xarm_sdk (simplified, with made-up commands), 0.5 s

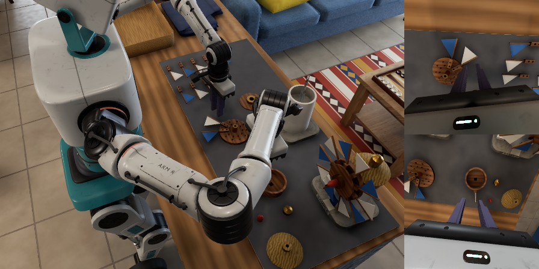R 410 -301 980, 0 0 -100, 0 -100 0, 38. L 426 17 885, 1 0 -100, -19 98 0, 26. Base. Camera 78 -694 1770, 23 56 -79, 92 -38 -1
right.set_servo_cartesian([409.7, -300.7, 980.4, 180.0, 0.1, 0.0])
right.set_gripper_position(254)
left.set_servo_cartesian([426.4, 16.9, 884.7, -179.8, 0.5, -169.2])
left.set_gripper_position(174)
base.move(0.0, 0.0, 0.0)

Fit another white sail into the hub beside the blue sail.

right.set_servo_cartesian([409.9, -301.0, 980.2, 179.9, 0.1, 0.0])
left.set_servo_cartesian([447.0, 131.7, 883.1, -179.9, -0.1, -121.1])
